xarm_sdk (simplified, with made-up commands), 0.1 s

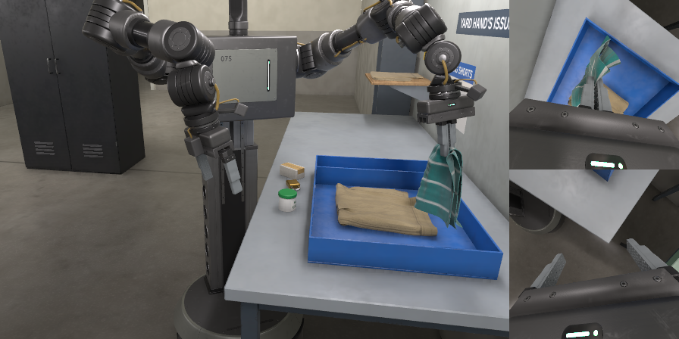R 619 -198 1044, -1 25 -97, 95 31 7, 110. L 695 316 1086, 15 12 -98, -14 -98 -14, 3. Base. Camera 1415 -373 1359, -90 28 -34, 30 95 0
right.set_servo_cartesian([619.0, -197.5, 1043.7, 176.0, -13.9, 109.0])
right.set_gripper_position(850)
left.set_servo_cartesian([695.1, 315.8, 1085.6, -171.8, -7.6, -9.3])
left.set_gripper_position(26)
base.move(0.0, 0.0, 0.0)

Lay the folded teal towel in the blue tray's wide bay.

right.set_servo_cartesian([619.2, -197.8, 1043.6, 176.0, -14.0, 109.0])
left.set_servo_cartesian([699.5, 316.0, 1073.7, -170.9, -6.4, -17.9])
left.set_gripper_position(1)
base.move(0.1, 0.0, 0.0)
